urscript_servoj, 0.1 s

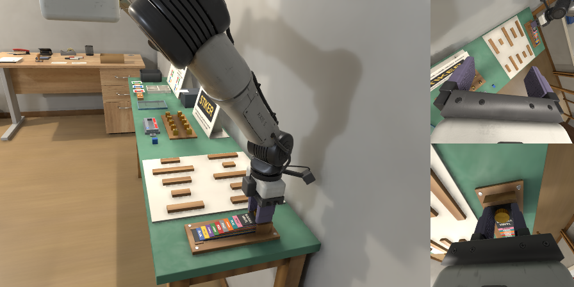R joints 46 68 -95 88 71 -45 -151, 370 -487 39, 0 0 -100, 0 -100 0, 34. L joints 39 33 -50 141 51 -84 -136, 362 35 372, 29 -61 -74, -67 -68 30, 94. Torso joints 529. Base. Camera 84 -975 465, 29 86 -42, 95 -29 6
servoj([0.8028, 1.1812, -1.6551, 1.5306, 1.2306, -0.7774, -2.6396]) # right
rq_move(164) # right
servoj([0.6825, 0.5687, -0.8804, 2.4604, 0.8926, -1.4574, -2.3788]) # left
rq_move(0) # left
set_torso([0.529])
set_base([0.000, 0.000, 0.0000])

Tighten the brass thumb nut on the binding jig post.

servoj([0.8026, 1.1810, -1.6549, 1.5306, 1.2307, -0.7777, -2.6380]) # right
rq_move(214) # right
